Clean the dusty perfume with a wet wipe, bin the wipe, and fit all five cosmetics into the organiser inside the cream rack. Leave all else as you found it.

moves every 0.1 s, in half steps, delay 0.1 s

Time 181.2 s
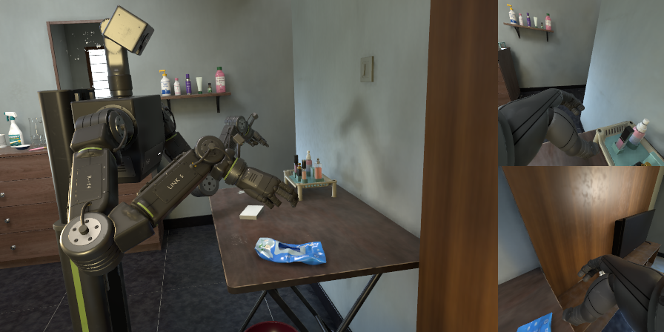C512 R518569458552571548568500426056t513505604i520574605m505573605r492534555l482533550e425571412 L515571661573567512516500401056t512495604i520426605m506426605r492467556l482467550e453593589

hold
hold
hold
hold
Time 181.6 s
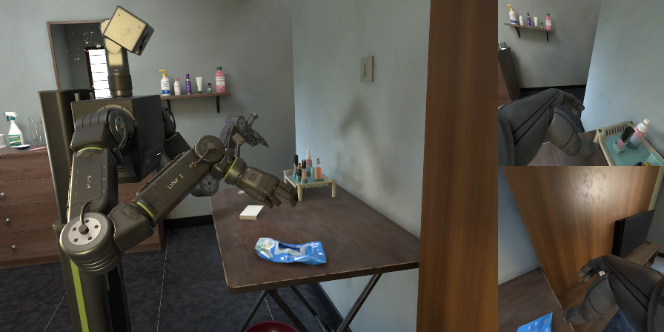C512 R517569458552571548568500426056t513505604i520574605m505573605r492534555l482533550e425571412 L515571661573567512517500401056t512495604i520426605m506426605r492467556l482467550e453593589

hold
hold
hold
hold
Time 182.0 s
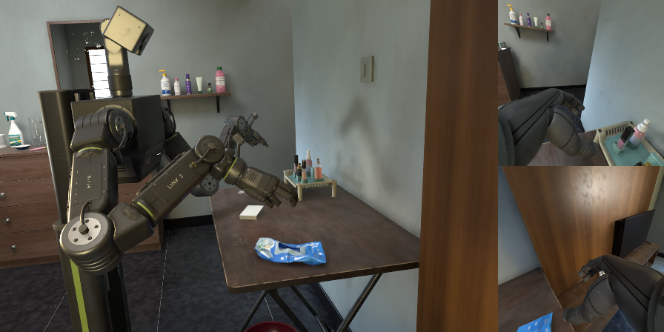C512 R517569458552571548568500426056t513505604i520574605m505573605r492534555l482533550e425571412 L515571661573567512517500401056t512495604i520426605m506426605r492467556l482467550e453593589

done
